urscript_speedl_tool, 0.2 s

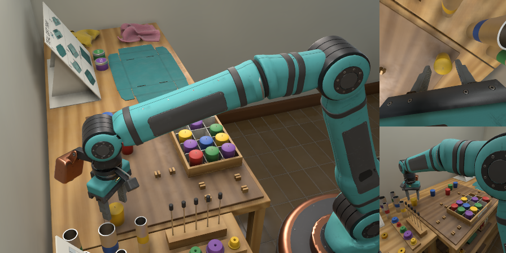R -200 760 678, 0 100 0, -46 0 -89, 57. Camera 827, -1 60 80, 100 1 0

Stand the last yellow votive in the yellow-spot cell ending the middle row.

speedl(in_tool([0.002, -0.001, 0.014, 0.00, 0.00, 0.00]), a=5)
rq_move(124)
